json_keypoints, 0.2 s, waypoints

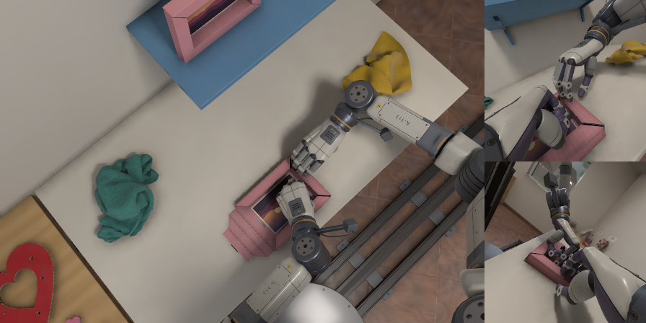R 448 -315 813, -4 45 -89, -9 89 45, 23, tips 15 28 124, 21 66 125, 4 66 125, -13 67 122, -27 69 109. L 421 -267 794, 15 -42 -90, -93 24 -27, 0, tips 21 -44 80, 17 -47 124, 6 -44 74, -10 -40 66, -23 -39 60. Base. Camera 390 -26 1816, 18 -16 -97, -67 -75 0
{"right": {"points": [452.9, -368.8, 919.9, 449.8, -333.8, 803.1, 445.8, -295.4, 822.7], "thumb": [15.3, 27.6, 124.0], "index": [21.3, 66.0, 125.1], "middle": [4.0, 65.7, 124.9], "ring": [-12.6, 67.1, 121.6], "little": [-27.1, 69.0, 109.3]}, "left": {"points": [402.8, -217.1, 901.4, 412.1, -264.8, 791.2, 430.7, -269.7, 796.7], "thumb": [21.3, -44.1, 80.2], "index": [17.3, -47.0, 124.2], "middle": [6.2, -43.7, 74.3], "ring": [-10.3, -40.1, 66.0], "little": [-22.5, -39.0, 59.9]}, "base": [0.0, 0.0, 0.000]}

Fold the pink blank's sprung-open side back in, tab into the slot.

{"right": {"points": [455.7, -374.2, 906.9, 450.4, -332.8, 792.5, 447.0, -297.1, 813.0], "thumb": [15.3, 26.9, 124.3], "middle": [3.9, 61.6, 125.6], "ring": [-12.6, 66.7, 121.6], "little": [-27.1, 69.2, 109.1]}, "left": {"points": [403.5, -219.5, 899.8, 412.2, -267.2, 789.5, 430.9, -272.1, 795.0], "thumb": [21.3, -44.3, 79.9], "index": [17.2, -48.4, 124.4], "middle": [6.2, -43.7, 74.2], "ring": [-10.3, -40.1, 65.9], "little": [-22.3, -38.8, 60.7]}, "base": [0.0, -0.1, 0.000]}
